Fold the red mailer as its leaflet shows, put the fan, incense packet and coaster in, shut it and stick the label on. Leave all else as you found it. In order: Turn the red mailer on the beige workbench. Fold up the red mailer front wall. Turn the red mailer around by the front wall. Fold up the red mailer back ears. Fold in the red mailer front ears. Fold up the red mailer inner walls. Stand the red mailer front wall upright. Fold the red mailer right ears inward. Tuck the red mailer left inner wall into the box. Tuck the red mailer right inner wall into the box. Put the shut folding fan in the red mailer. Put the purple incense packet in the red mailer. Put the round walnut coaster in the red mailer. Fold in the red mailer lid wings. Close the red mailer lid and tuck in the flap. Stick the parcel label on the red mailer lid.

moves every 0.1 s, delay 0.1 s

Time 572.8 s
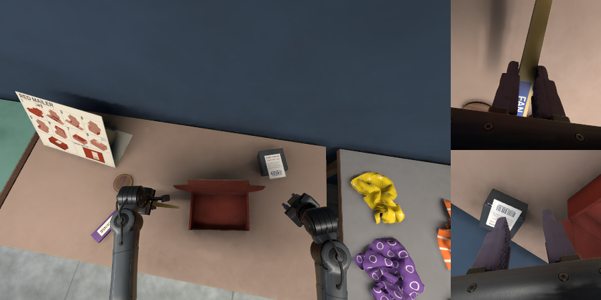C569 R557692270496593536429522433040e553638161 L425718269499600501489501401020e437646182 E500569

L558500492500494499500
L559500498500495500500
L560500499500497500500
L560500495
L559500490500499499500
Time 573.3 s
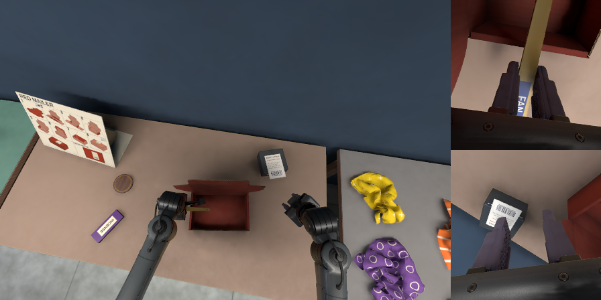C569 R557692270496593536429522433040e553638161 L457718265499600501498501400020e428646180 E500569

L557500483
L554501477e494502516
L543515478e500502513
L529534485
L517539492
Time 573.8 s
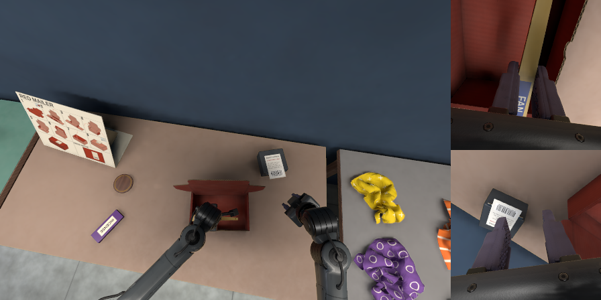C569 R557692270496593536429522433040e553638161 L485724256499600501499501400020e425647190 E500569

L506533497
L500530501
L499529501
L500524500
L500517500
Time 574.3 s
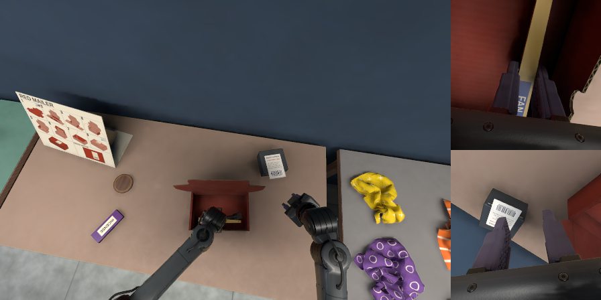C569 R557692270496593536429522433040e553638161 L488743254500600501499501400020e434648193 E500569

L500509500
hold
L500501500
hold
L500501500500500500513
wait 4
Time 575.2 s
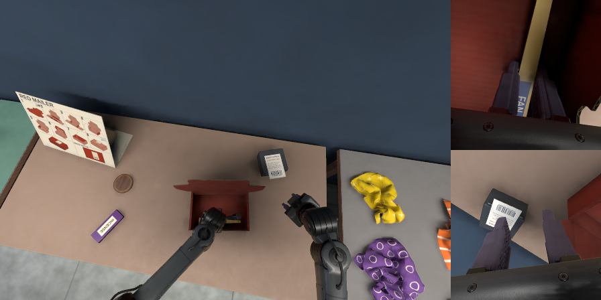C569 R557692270496593536429522433040e553638161 L488745254500600501499501400025e435648193 E500569

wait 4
L500500499
hold
L500490499
L500476499e488499495
L500468499e485499495
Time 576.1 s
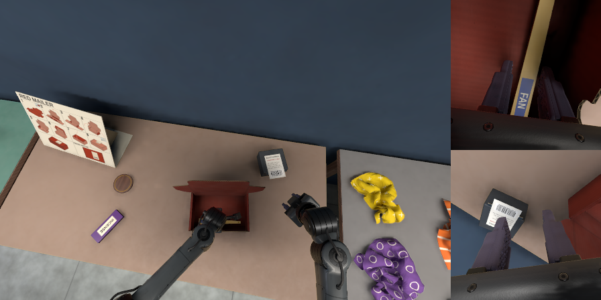C569 R557692270496593536429522433040e553638161 L488742254500600501499501400033e434648193 E500569

L499468500
L500478500
L501491500
hold
hold
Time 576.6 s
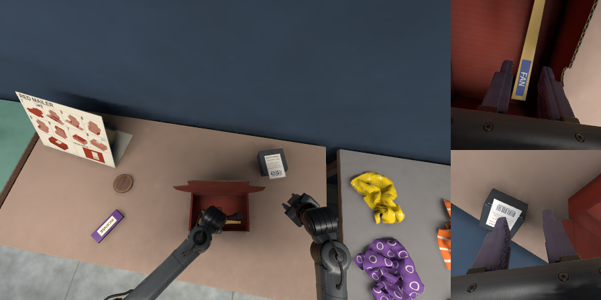C569 R557692270496593536429522433040e553638161 L488730254500600501499501400033e429648191 E500569

L488481501500506500540
L474466502500513500540
L457477505500522500540
L446495511500528500540
L442503518500530501534
